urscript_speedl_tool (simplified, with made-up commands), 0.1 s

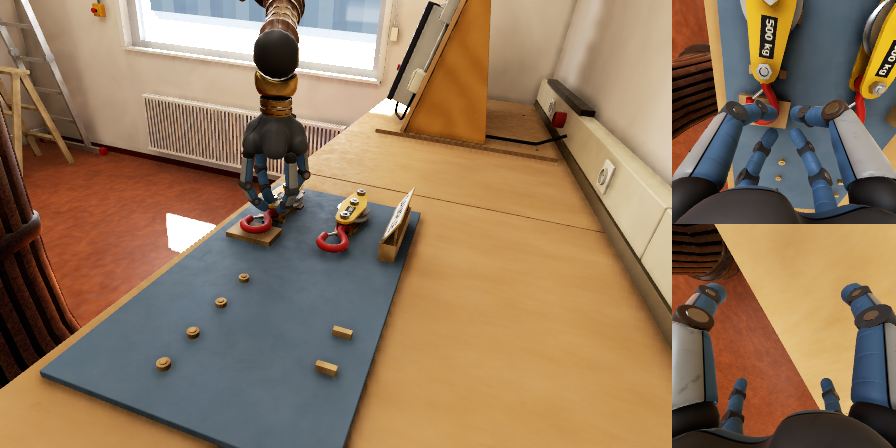R -423 164 -4, 1 100 -1, 2 -1 -100, 195, tips 0 -110 179, 109 0 179, 0 109 179, -109 0 179. L -96 363 772, 1 100 0, 81 0 59, 33, tips 0 26 178, 26 0 178, 0 -26 179, -26 0 179. Base. Camera 1416, 4 47 88, 100 -8 0

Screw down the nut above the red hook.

right: speedl(in_tool([0.000, 0.000, 0.000, 0.00, 0.00, 0.00]), a=5)
right: rq_move(0)
right: set_thumb([0.000, 0.000, 0.000])
right: set_index([0.000, 0.000, 0.000])
right: set_middle([0.000, 0.000, 0.000])
right: set_ring([0.000, 0.000, 0.000])
left: speedl(in_tool([0.067, 0.039, -0.002, -0.01, -0.01, -0.62]), a=5)
left: rq_move(211)
left: set_thumb([0.000, 0.000, 0.000])
left: set_index([0.000, 0.000, 0.000])
left: set_middle([0.000, 0.000, 0.000])
left: set_ring([0.000, 0.000, 0.000])
set_base([0.000, 0.000, 0.00])
